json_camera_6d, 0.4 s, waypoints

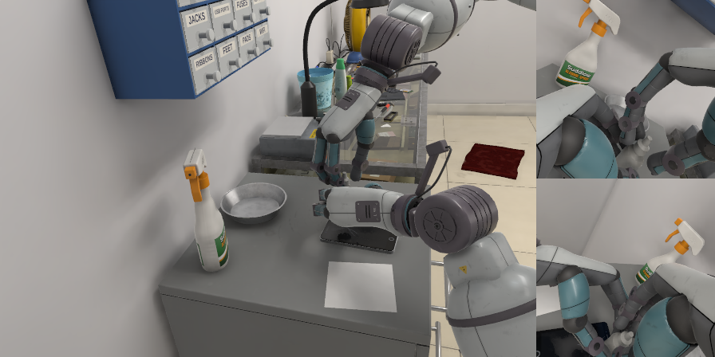R 148 -5 763, 10 87 48, -89 30 -35, 22, tips 21 37 153, 34 79 155, 9 79 154. L 148 35 775, 4 -5 100, 99 -11 -4, 23, tips 21 -36 153, 29 -79 154, 7 -79 154. Camera 468, -11 -88 -47
{"right": {"position": [0.148, -0.005, 0.763], "rotation": [0.447, 0.394, -0.803, -0.889, 0.300, -0.347], "gripper": 0.022, "thumb": [0.021, 0.037, 0.153], "index": [0.034, 0.079, 0.155], "middle": [0.009, 0.079, 0.154]}, "left": {"position": [0.148, 0.035, 0.775], "rotation": [-0.112, -0.993, -0.045, 0.993, -0.110, -0.042], "gripper": 0.023, "thumb": [0.021, -0.036, 0.153], "index": [0.029, -0.079, 0.154], "middle": [0.007, -0.079, 0.154]}}

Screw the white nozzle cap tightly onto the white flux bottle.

{"right": {"position": [0.147, -0.005, 0.765], "rotation": [0.818, 0.194, -0.542, -0.565, 0.446, -0.694], "gripper": 0.022, "thumb": [0.022, 0.037, 0.153], "index": [0.034, 0.079, 0.155], "middle": [0.009, 0.079, 0.154]}, "left": {"position": [0.148, 0.035, 0.776], "rotation": [-0.112, -0.993, -0.044, 0.993, -0.110, -0.042], "gripper": 0.008, "thumb": [0.026, -0.069, 0.141], "index": [0.029, -0.057, 0.146], "middle": [0.006, -0.069, 0.150]}}
